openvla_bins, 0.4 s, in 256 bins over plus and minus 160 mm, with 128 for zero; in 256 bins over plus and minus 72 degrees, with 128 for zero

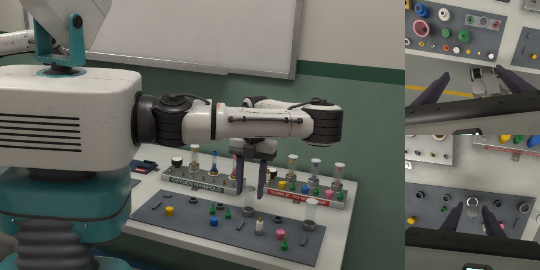R 139 167 1297, -3 94 34, 91 17 -38, 52. L -417 -26 1296, -3 94 34, 100 6 -8, 128. Base. Camera 1435, 3 -94 -34

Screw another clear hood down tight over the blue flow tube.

128 128 128 128 128 128 53 128 128 128 128 128 128 255 128 128 128
